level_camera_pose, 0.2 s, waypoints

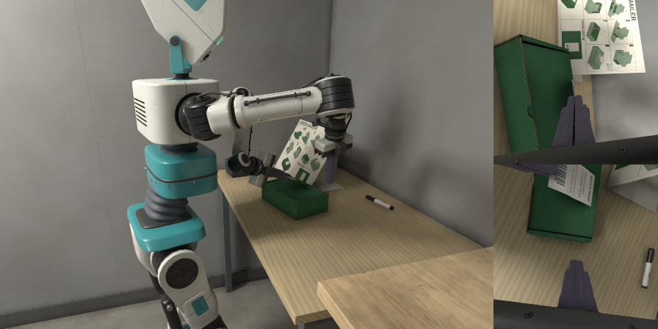R 290 400 1101, 2 97 25, 87 -14 47, 0. L 148 427 1221, 70 41 58, 37 -91 20, 0. Base. Camera 1342, -1 29 96, 100 2 0
R572600525502597525587486547000 L537607555570541558537409520000 B500500500

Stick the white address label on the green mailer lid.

R573600525502597525587486547000 L535611555570541558537409520000 B500500501
